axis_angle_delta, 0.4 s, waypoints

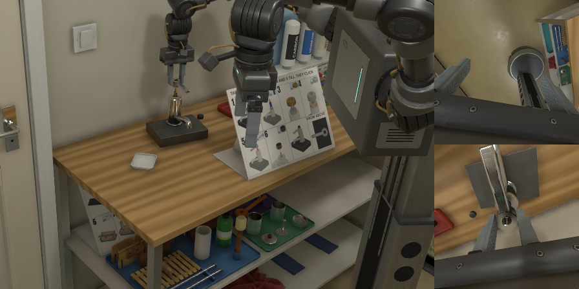R 534 -554 1028, 0 0 -100, 93 38 0, 31. L 481 411 1371, 0 0 -100, 0 -100 0, 110. Base. Camera 693 1381 1890, -14 -86 -50, -99 12 8

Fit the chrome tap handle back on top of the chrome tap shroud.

right position: 0.0 0.0 -0.7; rotation: 0.01 0.00 -1.00 1.5; gripper: 0.0
left position: 0.0 0.0 0.0
base: 0.0 0.0 0.0
